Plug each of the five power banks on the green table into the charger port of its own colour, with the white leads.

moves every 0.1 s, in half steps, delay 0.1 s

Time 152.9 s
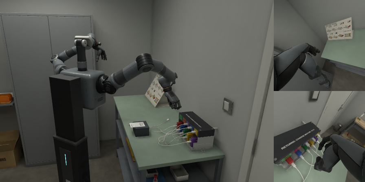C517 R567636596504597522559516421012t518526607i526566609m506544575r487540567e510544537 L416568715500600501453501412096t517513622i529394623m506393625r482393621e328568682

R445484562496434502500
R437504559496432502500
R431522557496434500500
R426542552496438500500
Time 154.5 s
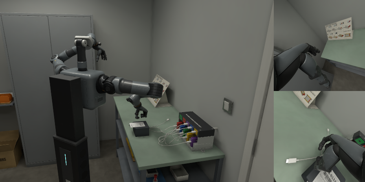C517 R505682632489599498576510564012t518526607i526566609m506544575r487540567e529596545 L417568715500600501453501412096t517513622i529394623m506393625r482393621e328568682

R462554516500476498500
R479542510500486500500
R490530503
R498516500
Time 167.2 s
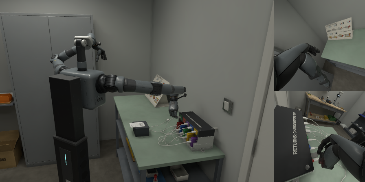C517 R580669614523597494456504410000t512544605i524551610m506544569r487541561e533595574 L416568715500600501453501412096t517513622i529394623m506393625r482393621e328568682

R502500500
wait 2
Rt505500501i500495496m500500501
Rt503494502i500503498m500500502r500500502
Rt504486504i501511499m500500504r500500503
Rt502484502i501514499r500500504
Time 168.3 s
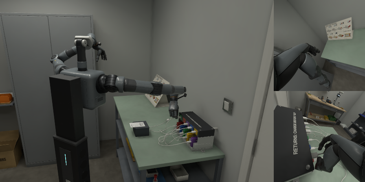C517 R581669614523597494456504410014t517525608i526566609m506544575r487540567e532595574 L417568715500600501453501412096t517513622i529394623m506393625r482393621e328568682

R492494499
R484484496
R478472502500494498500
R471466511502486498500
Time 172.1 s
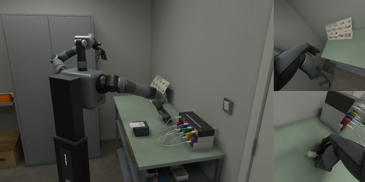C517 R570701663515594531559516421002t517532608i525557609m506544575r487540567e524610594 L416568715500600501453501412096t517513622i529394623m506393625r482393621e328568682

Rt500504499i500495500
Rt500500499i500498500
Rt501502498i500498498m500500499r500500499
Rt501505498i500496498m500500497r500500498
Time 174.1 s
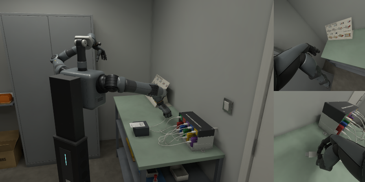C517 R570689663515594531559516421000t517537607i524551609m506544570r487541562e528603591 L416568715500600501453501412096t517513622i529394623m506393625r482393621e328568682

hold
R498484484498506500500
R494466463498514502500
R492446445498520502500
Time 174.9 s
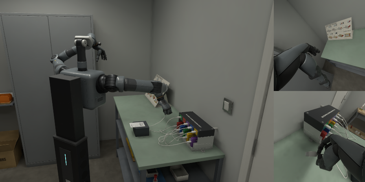C517 R567671643520595523537514408000t517537607i524551609m506544570r487541562e533592575 L417568715500600501453501412096t517513622i529394623m506393625r482393621e328568682

R487440414493534505500
R488454404495538508500
R487472398495540508500
R486492394495540508500 L500500498
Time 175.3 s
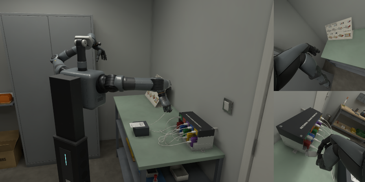C517 R565661623521597514511512401000t517537607i524551609m506544570r487541562e533584562 L416568715500600501453501412096t517513622i529394623m506393625r482393621e328568682

R485508396495540508500
R487518402495540508500
R492522413497534508500
R503526432499526506500
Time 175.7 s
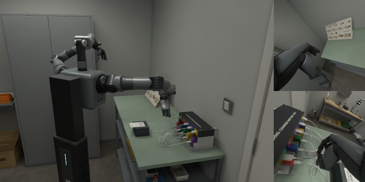C517 R562663604519598506485509402000t517537607i524551609m506544570r487541562e531580553 L417568715500600501453501412096t517513622i529394623m506393625r482393621e328568682

R515528455500520504500
R521526478498512504500
R519518496
R512510501
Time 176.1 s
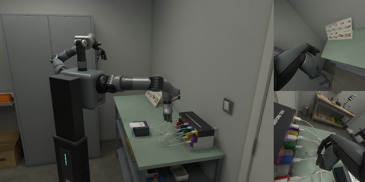C517 R566669596517599503473508404000t517537607i524551609m506544570r487541562e531581550 L417568715500600501453501412096t517513622i529394623m506393625r482393621e328568682

hold
R500500500
hold
hold
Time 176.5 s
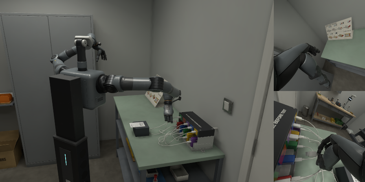C517 R567669596517599503473508404000t517537607i524551609m506544570r487541562e531581550 L416568715500600501453501412096t517513622i529394623m506393625r482393621e328568682

hold
R516498504
R531498507500498500500
R539500508500496500500
R539500508500496500500
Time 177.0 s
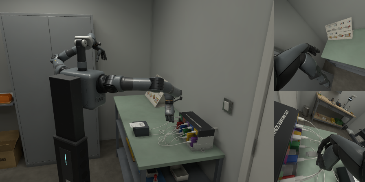C517 R570669596517599503473508404000t517537607i524551609m506544570r487541562e531583552 L416568715500600501453501412096t517513622i529394623m506393625r482393621e328568682

R537498508
R534498506500498500500
R526498505
R518500504
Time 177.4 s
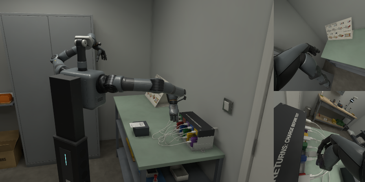C517 R579669598516599503476507403000t517537607i524551609m506544570r487541562e532586556 L417568715500600501453501412096t517513622i529394623m506393625r482393621e328568682

R514500504
R514500504
R514500504
R516500504
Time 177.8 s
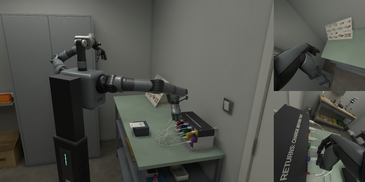C517 R581669599516599503476507403000t516538607i524551609m506544570r487541562e533587558 L416568715500600501453501412096t517513622i529394623m506393625r482393621e328568682

R514500504
R512500503
R511500505
hold
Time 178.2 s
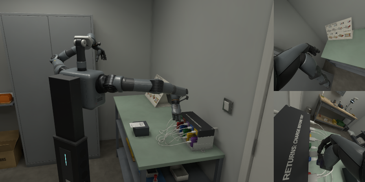C517 R582669599516599503476507403000t516538607i524552609m506544570r487541562e533588559 L416568715500600501453501412096t517513622i529394623m506393625r482393621e328568682

hold
hold
hold
R512502503503500492500
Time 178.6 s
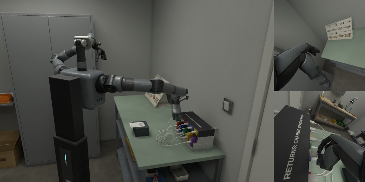C517 R582669599516599503476507403000t516538607i524552609m506544570r487541562e533588559 L416568715500600501453501412096t517513622i529394623m506393625r482393621e328568682

R515502506504500486500
R519500506503500488500
R523500507503498492500
R527502507503500494500t502504498i499492496
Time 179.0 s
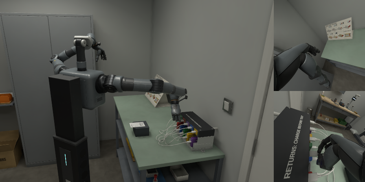C517 R583669600522597505476510403000t516539607i524554610m506544570r487541562e533587558 L415568715500600501453501412096t517513622i529394623m506393625r482393621e328568682

R529502507
R523502507t502505497i499490495m500500499r500500499 L508502503
hold
R520502504t502506496i499489494
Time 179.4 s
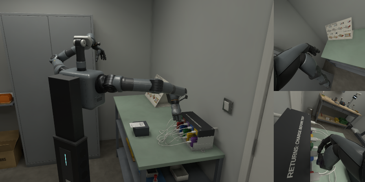C517 R584669600524597505476511404000t516539607i525554610m506544569r487541562e533587558 L415568715500600501453501412096t517513622i529394623m506393625r482393621e328568682

R514502502
R508502499t502508496i499488494m500500499r500501499 L514502504
R502502498
Rt502507496i499491494m500500498r500501498
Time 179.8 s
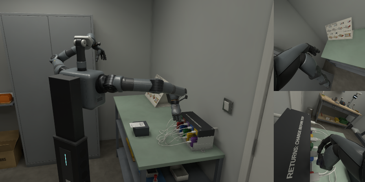C517 R583669600524597505476511404000t516538608i524552609m506544569r487541561e532586557 L416568715500600501453501412096t517513622i529394623m506393625r482393621e328568682

hold
Rt503508496i499490494 L500500500
hold
Rt503509496
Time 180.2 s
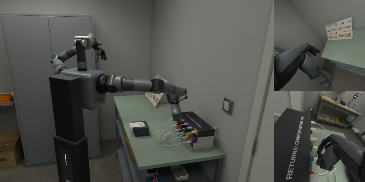C517 R583669600524597505476511404000t516538608i524551609m506544567r487542559e532586557 L416568715500600501453501412096t517513622i529394623m506393625r482393621e328568682

Rt502502503i500499503m500500502r500499502
Rt501482513i502520513m500500505r500499505
Rt499468515i503536515m500500507r500499507
R504502500t500465511i503533509r500499505
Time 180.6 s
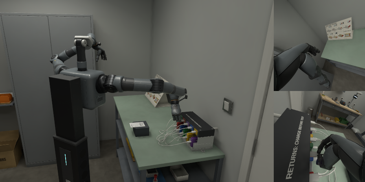C517 R583669600524597506477512403005t516531616i525562619m506544570r487541563e532586557 L416568715500600501453501412096t517513622i529394623m506393625r482393621e328568682

Rt502476504i502521503m500500503
R498498498t502490500i501508500
R490488497t501498500m500500501
R480478496
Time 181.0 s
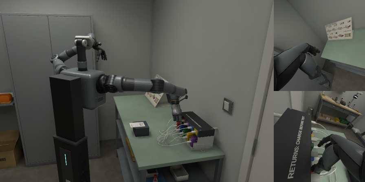C517 R584669600524597506477512403049t517501623i528590625m506544574r487540566e532585556 L417568715500600501453501412096t517513622i529394623m506393625r482393621e328568682

R470462495
R459450489
R437448485500500498500
R418452481501500494500
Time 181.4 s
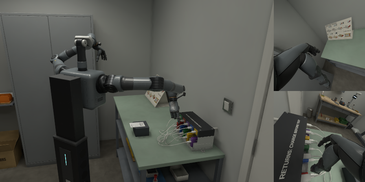C517 R576660598525597506477512404049t517502623i528591625m506544575r487540566e530577549 L417568715500600501453501412096t517513622i529394623m506393625r482393621e328568682

R404452479501500494500
R400454479501500494500
R404458479501500494500
R412462480501500494500
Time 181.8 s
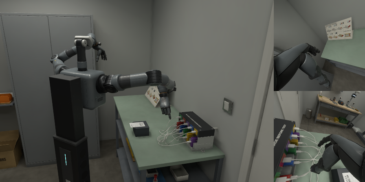C517 R556650593530595507478514404049t517502623i528591625m506544575r487540566e524565540 L416568715500600501453501412096t517513622i529394623m506393625r482393621e328568682

R429468484500500496500
R449478488
R474490495
R492498499500500500500
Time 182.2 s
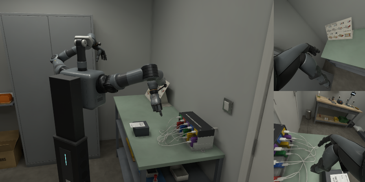C517 R543644590533594508478515404049t517502623i528591625m506544575r487540566e520559536 L416568715500600501453501412096t517513622i529394623m506393625r482393621e328568682

R500500500
hold
hold
hold
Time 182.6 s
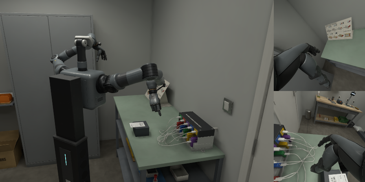C517 R542644590533594508478516404049t517502623i528591625m506544575r487540566e519559536 L417568715500600501453501412096t517513622i529394623m506393625r482393621e328568682

hold
hold
hold
hold
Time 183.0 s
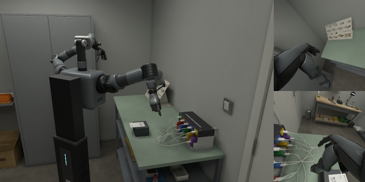C517 R542644590533594508478516404049t517502623i528591625m506544575r487540566e519559536 L417568715500600501453501412096t517513622i529394623m506393625r482393621e328568682

hold
hold
hold
hold
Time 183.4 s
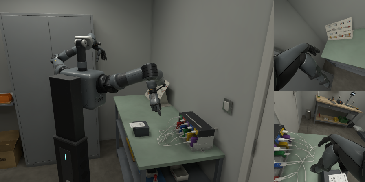C517 R542644590533594508478516404049t517502623i528591625m506544575r487540566e519559536 L416568715500600501453501412096t517513622i529394623m506393625r482393621e328568682

hold
hold
hold
hold
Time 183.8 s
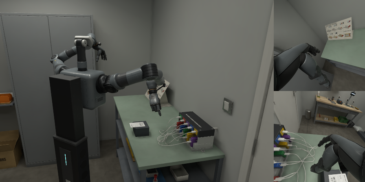C517 R542644590533594508478516404049t517502623i528591625m506544575r487540566e519559536 L416568715500600501453501412096t517513622i529394623m506393625r482393621e328568682

done
